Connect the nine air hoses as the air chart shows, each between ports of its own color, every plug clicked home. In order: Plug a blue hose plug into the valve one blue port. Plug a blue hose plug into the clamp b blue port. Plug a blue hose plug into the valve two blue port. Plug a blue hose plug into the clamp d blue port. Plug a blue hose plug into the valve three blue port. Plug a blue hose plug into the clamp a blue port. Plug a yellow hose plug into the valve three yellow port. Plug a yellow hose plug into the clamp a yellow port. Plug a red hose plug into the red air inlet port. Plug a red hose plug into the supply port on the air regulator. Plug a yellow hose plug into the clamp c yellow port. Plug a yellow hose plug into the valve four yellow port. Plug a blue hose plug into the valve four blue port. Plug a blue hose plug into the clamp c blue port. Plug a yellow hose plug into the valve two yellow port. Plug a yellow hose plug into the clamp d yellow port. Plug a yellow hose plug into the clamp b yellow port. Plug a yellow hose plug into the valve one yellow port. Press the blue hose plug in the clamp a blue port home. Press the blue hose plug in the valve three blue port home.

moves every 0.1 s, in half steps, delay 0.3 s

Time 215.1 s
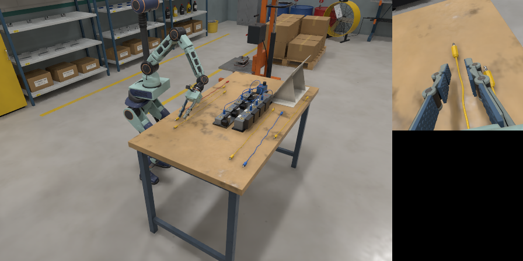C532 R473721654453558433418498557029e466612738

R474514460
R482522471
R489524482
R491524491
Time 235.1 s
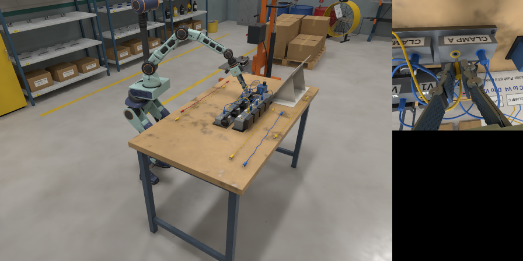C532 R586709730547587483533501594013e473614756

hold
R500504500500500498500
R500508500
R500508500
R500508500
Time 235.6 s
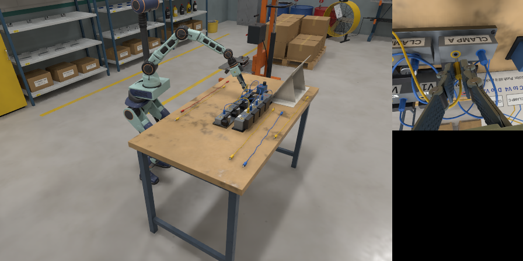C532 R586709730547587483533501594013e473614756

R500510500
R500512500
R500512500
R500510500
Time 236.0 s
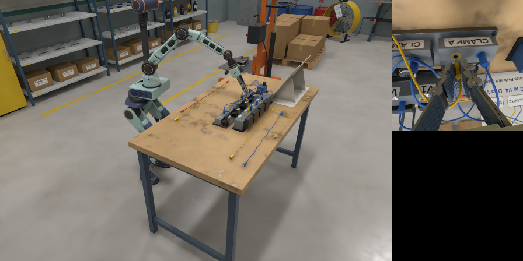C532 R586711730547586483533500594013e474614756

R500510502
R500514502
R500516500
R500518500
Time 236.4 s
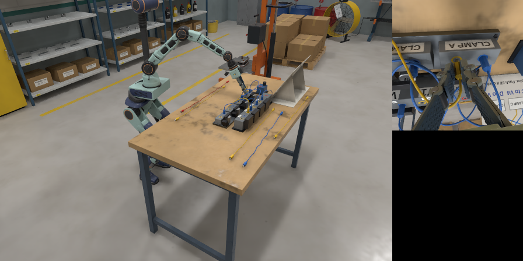C532 R585713730548586483533500594013e474615756

R500518502
R500522502
R502526502
R502528500
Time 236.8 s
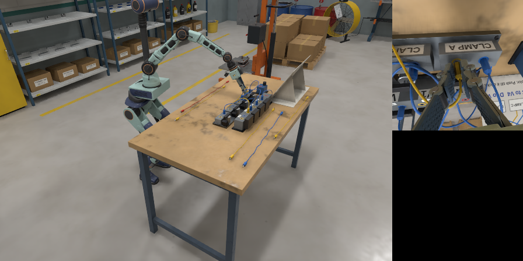C532 R585715730548586483533500594013e475615756

R500528500
R500530502
R500536502
R500540502
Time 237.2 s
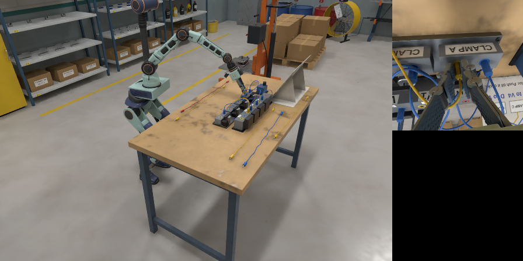C532 R585716730548586483533500594013e475616756

R504506501500500502500
R502504500501500504500
hold
R502506500
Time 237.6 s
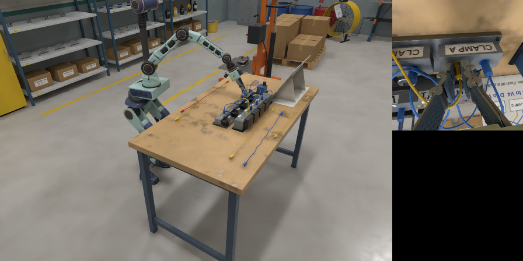C532 R585716730550585482533500594013e475616756

hold
hold
R500502500
hold
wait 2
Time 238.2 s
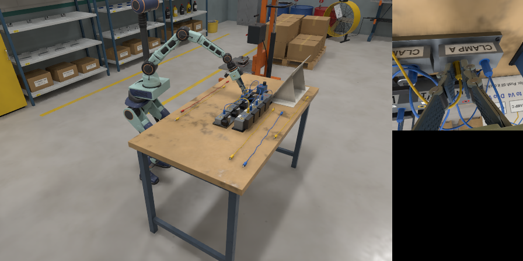C532 R585716730548586483533500594013e475616756

R502502500500500500516
hold
hold
hold
R498498500
